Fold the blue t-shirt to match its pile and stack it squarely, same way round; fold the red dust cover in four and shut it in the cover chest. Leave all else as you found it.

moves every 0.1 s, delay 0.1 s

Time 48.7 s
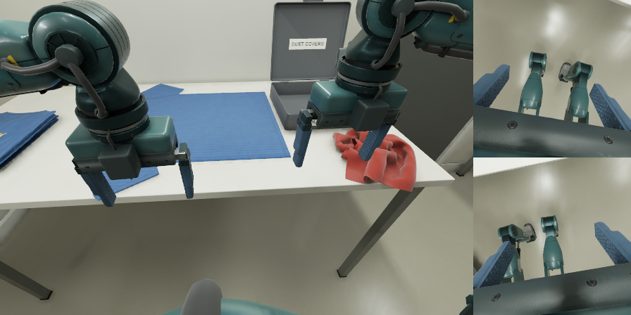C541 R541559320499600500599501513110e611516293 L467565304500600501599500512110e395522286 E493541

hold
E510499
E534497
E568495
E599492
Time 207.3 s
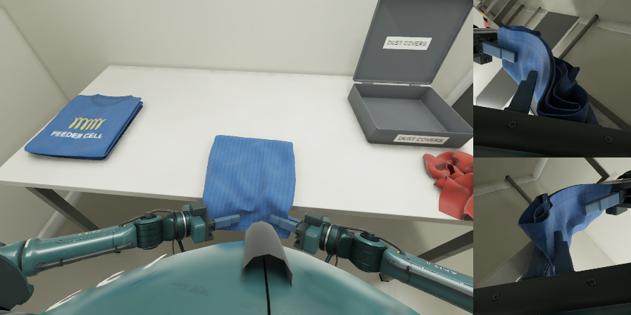C549 R526633316421533552439449440007e621582243 L500633319588531536453548574040e390587268 E506549

hold
hold
hold
hold
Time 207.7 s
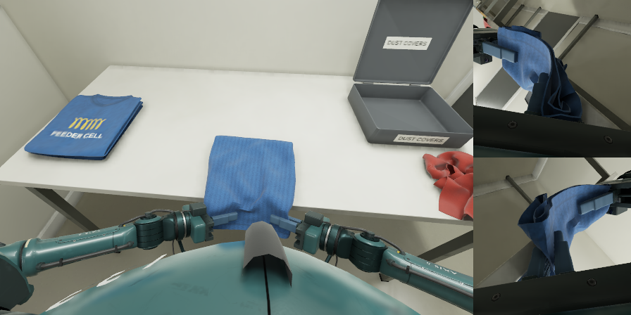C549 R526633316421533552439449440007e621582243 L500633319588531536453548574009e390587268 E506549

hold
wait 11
R500499499499500500500 L500499499498500500500
R500499499497500501500 L500498499496500500500
R500498498495499501500 L500497498495501500500
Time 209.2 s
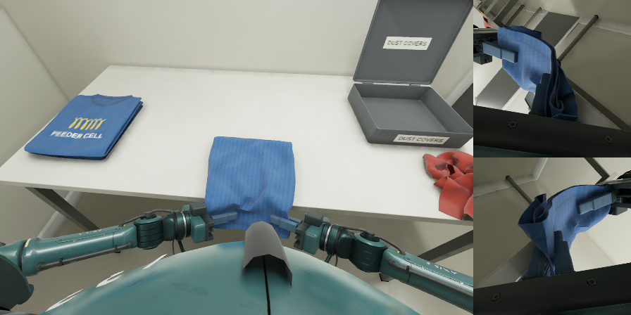C549 R526633316421534551439448440007e621582243 L500633319588531536453549574007e390586268 E506549

R500496498493499502500 L500496498493501500500
R499495498491499502500 L499495498490501500500
R499494497490499502500 L499494497488501500500
R500493497488498503500 L499493496486501500500
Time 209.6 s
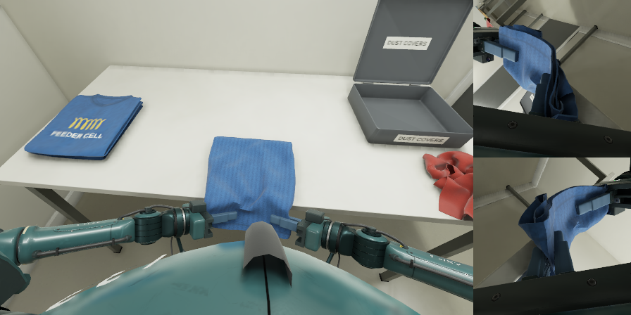C549 R525631315420537547441441445007e623577248 L500631318589535531454557569007e388581274 E506549

R500492497486498504500 L499492497485501500500
R500491497486498503500 L499491498484501500500
R500491498486498503500 L498491498484501500500
R500491498485498503500 L498490499484501500500
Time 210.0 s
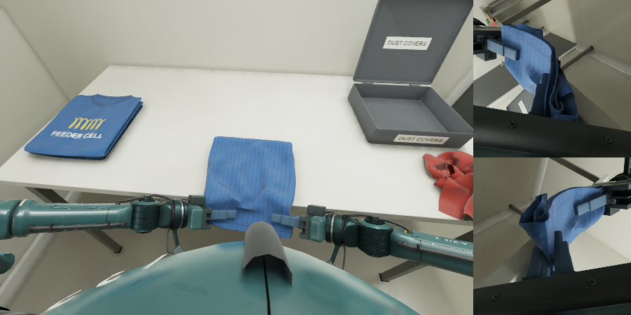C549 R525628314417541538445429456007e625568257 L500628317589540521455570555007e388570284 E506549

R500491499485498503500 L499490500484502500500
R500490500485498504500 L499490500484501499500
R501489500485499505500 L499489501483500498500
R501489500484500506500 L499488502483500497500
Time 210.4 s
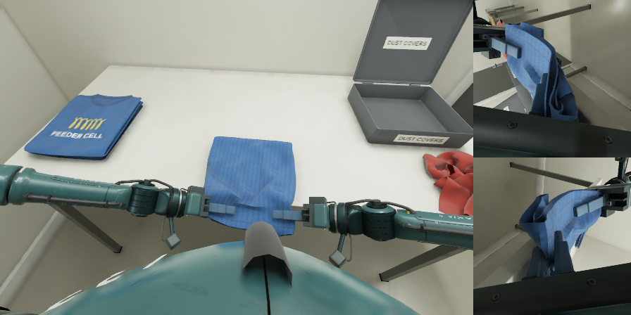C549 R525623314414543526450418472007e625557266 L499623316590543509457582537007e390558294 E506549

R501489502484499506500 L499488503483500497500e509475516
R501488503484499506500 L499488504483500497500
R501487503483500506500 L499487505483500497500
R501487503483500506500e495486512 L499487505483500497500
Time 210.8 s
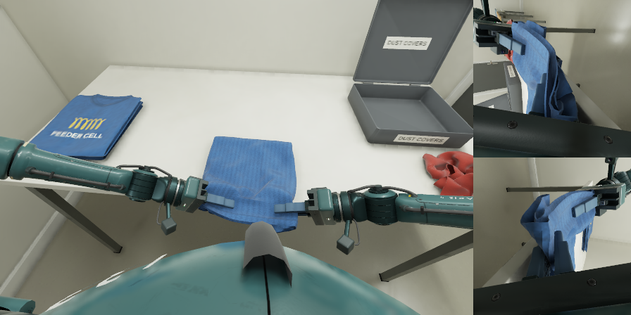C549 R526618315410540516458409493007e624551271 L499618317592540497461591515007e394548301 E506549

R502486505484500507500 L499486505483500497500e506490506
R501486505484499507500 L499486506483500497500e502496502
R502486505484499506500 L499486505483500497500e502497502
R502486505484500506500 L499485505483499497500e501498501
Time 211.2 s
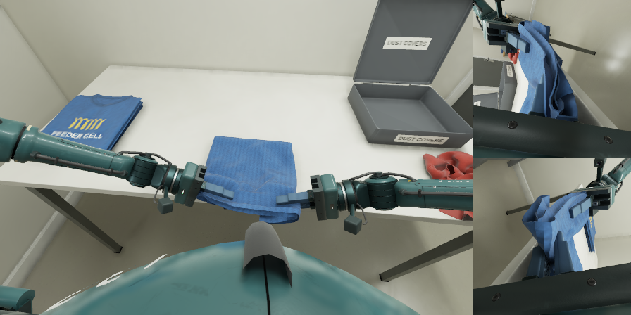C549 R526612316406533507468407516007e622546275 L499612319593534487465593491007e397543304 E506549

R502486505484500506500e498500502 L499485506483499497500e502500502
R502486505484501506500 L499486507483499497500e499502499
R502486506485502505500 L499486507484498497500e498504498
R502485506485502505500 L499485507485496498500e495503496
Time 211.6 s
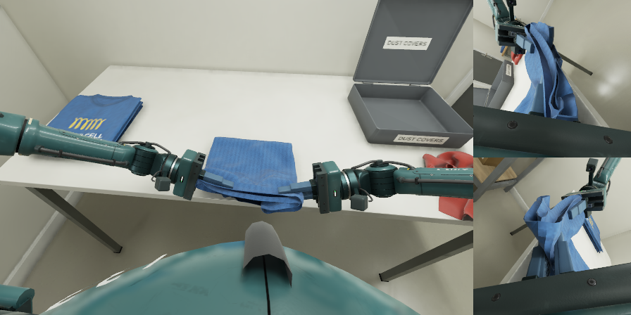C549 R526606319403525501477411538007e621545277 L499606322595525480469589467007e397543305 E506549

R502485507485502505500 L499485507485496498500e495502496
R502485508486503505500 L499485508485497498500
R502485508486503505500e502501497 L499485509485497498500
R503484508486503505500e502502497 L499484509485497498500
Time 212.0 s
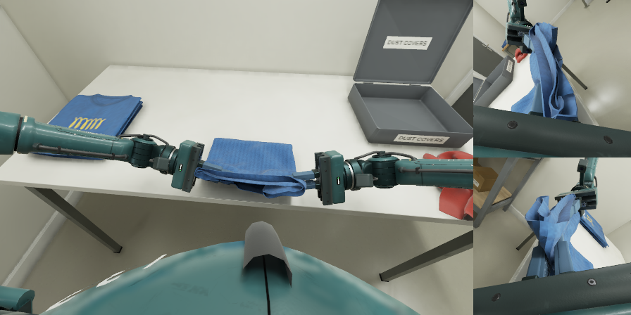C549 R527599322402518499485420558007e620543279 L499599325596518479474580446007e396543304 E506549

R504485509486503504500e501498499 L499484510486497498500
R503486509487502504500 L499486509487497498500e499501499
R502488507489502504500 L499488508488497498500e497505497
R502489506491502503500 L498490508490497498500e498503498
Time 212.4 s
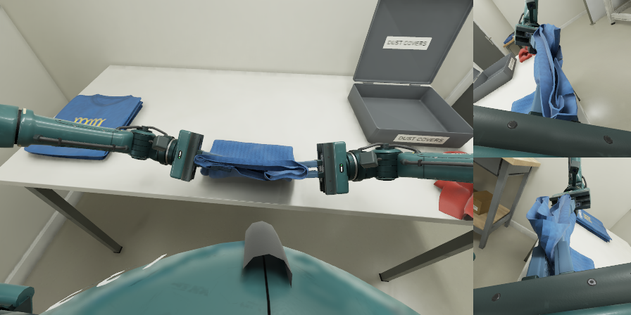C549 R527593326401511500493433574007e620542278 L499592328597511479478568430007e397542304 E506549

R503491506492502503500 L498492506492498499500e497500498
R503494504494501502500 L498493505494499499500e498498499
R502496502496501501500 L498495504496499499500
R502497502
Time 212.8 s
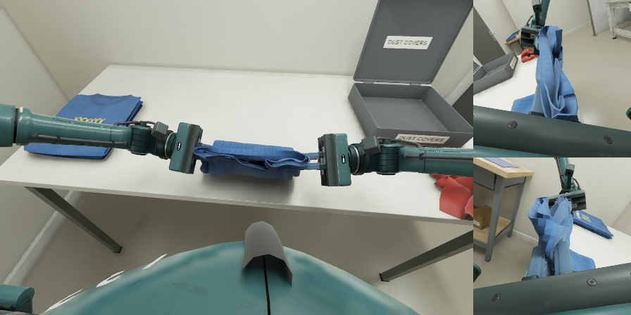C549 R528588328400507501497442581007e620541279 L499588331598507481480558421007e396541304 E506549

R502499501500500501500 L499500501499499500500
R502500500
hold
hold
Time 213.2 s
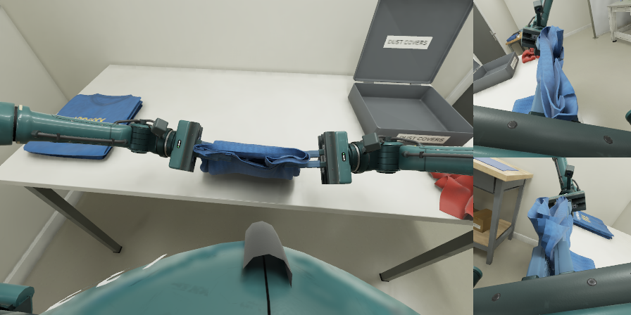C549 R528587328400506501498443582007e620541279 L499587331598506481481557420007e396541304 E506549

R502497500499501500500 L498497500499499500500
R502493500498501500500 L498494500498499500500
R502489500496501501500 L498489501496499500500
R502485500494501501500 L499484501494499500500
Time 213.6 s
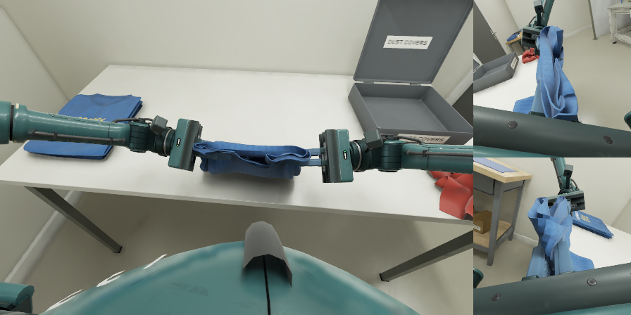C549 R528585328400506502498445584007e620540278 L499585331598506481481555419007e396540304 E506549

R501480499492501501500 L499479500492498500500
R501477499492502501500 L499477500491498500500
R501475499491502502500e507493490 L499475500491498500500
R501474499490502502500 L499475500491497500500
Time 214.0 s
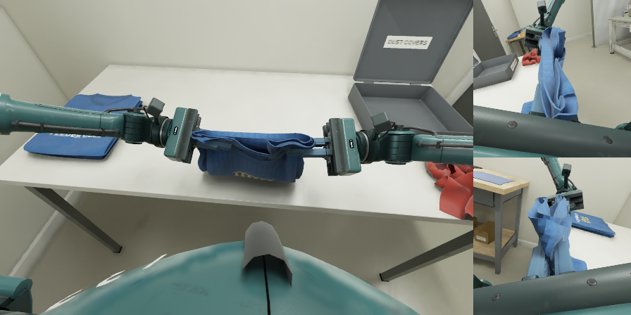C549 R528576328400504504501455589007e622536276 L499576331598504482482544412007e394536302 E506549

R501475499491502501500 L499475500490497500500
R501475499491502501500 L498475499490498500500
R501475499491502502500 L498475499490498500500
R501476498491502502500 L499475499491498500500e490495490
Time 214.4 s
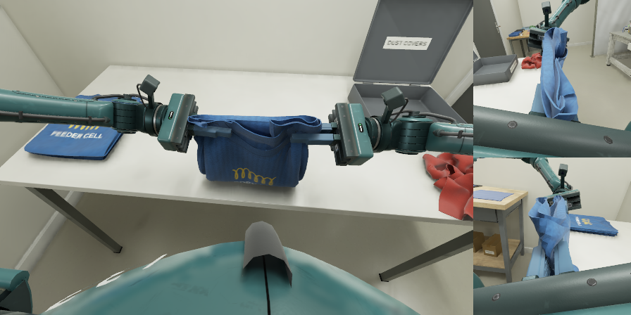C549 R527566328400503506505469595007e624532272 L499566330599502485485531406007e392531300 E506549

R500476498491501502500 L499476499492498500500e492495491
R500476497492501501500 L498476498492498500500
R501476495494501501500 L499476496493498500500
R501476494495502501500 L499476494495498500500
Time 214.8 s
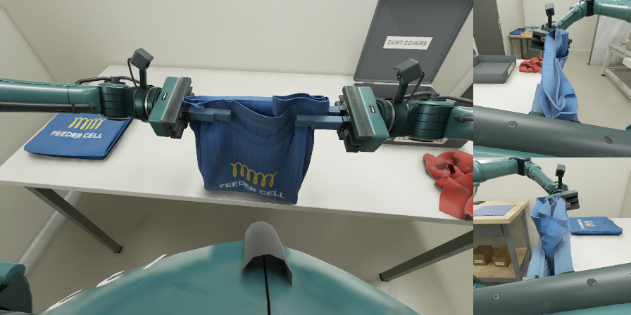C549 R527555326400501507507481598007e626527269 L499555329599501487487519403007e389527296 E506549

R500476492495502501500 L498476492495499500500
R499477489495501501500 L498476490495499500500
R499477487496501501500e507497484 L498476489495498500500
R500477486496501500500 L498476487495498500500
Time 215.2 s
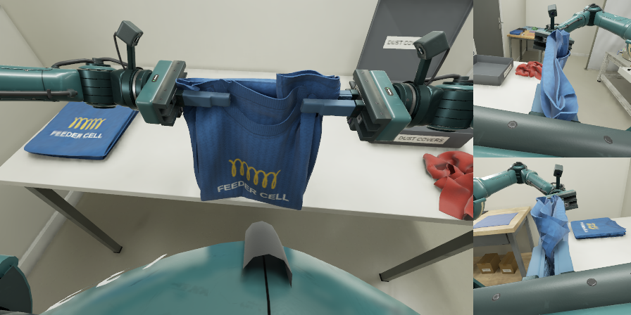C549 R526545322400500509509489599007e628523264 L499545325599501488488511401007e386522292 E506549

R500477484495501500500 L498476485495499500500
R499478484495501501500 L497478484495499500500
R500481486496501501500 L497480486496499500500e491499486
R500485488497501500500 L498484488497499499500e492502489
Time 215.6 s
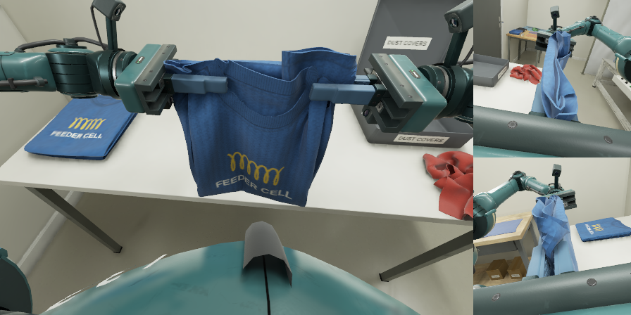C549 R526535316400500510510496599007e630522257 L498535319599501489489504401007e382519286 E506549

R500489491498501500500 L498488492497499499500e495501492
R500492494498500500500 L498492495
R501496497 L499496497
hold
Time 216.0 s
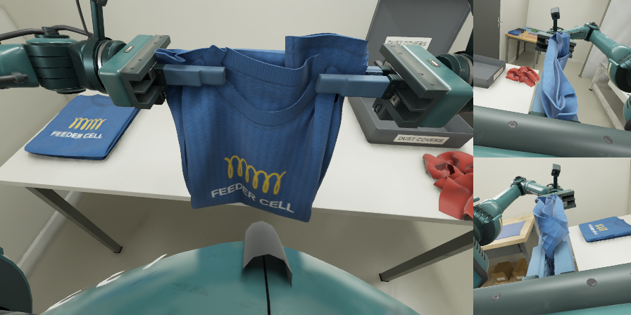C549 R525531312401501510510500599007e631520253 L498531315599500490490500401007e380519282 E506549

hold
hold
hold
hold
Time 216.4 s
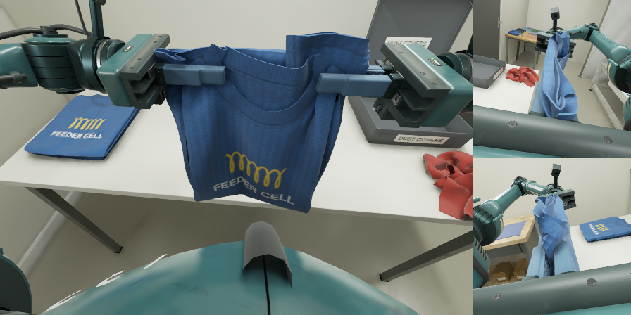C549 R526531312400501510510500600007e631520252 L498531315599500490490500401007e380519282 E506549

hold
hold
hold
hold
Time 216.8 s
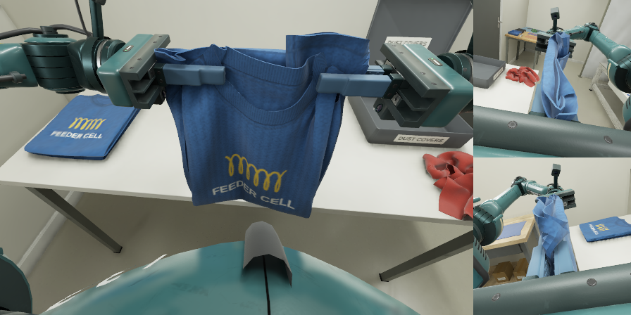C549 R526531312400501510510500600007e631520252 L498531315599500490490500401007e380519282 E506549

hold
hold
hold
hold
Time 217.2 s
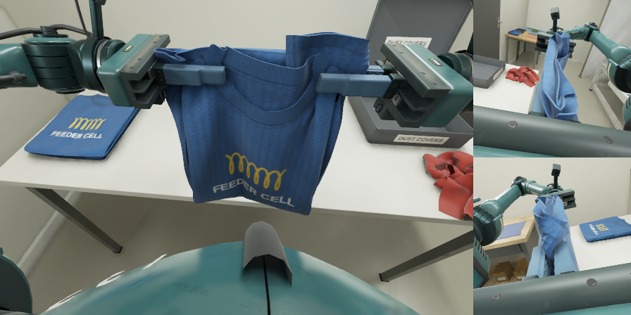C549 R526531312400501510510500600007e631520252 L498531315599500490490500401007e380519282 E506549

hold
hold
hold
hold
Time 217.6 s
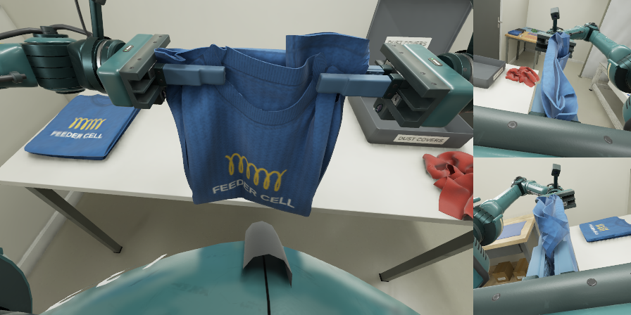C549 R526531312400501510510500600007e631520252 L498531315599500490490500401007e380519282 E506549

hold
hold
B501502500
B502506500
B503511500
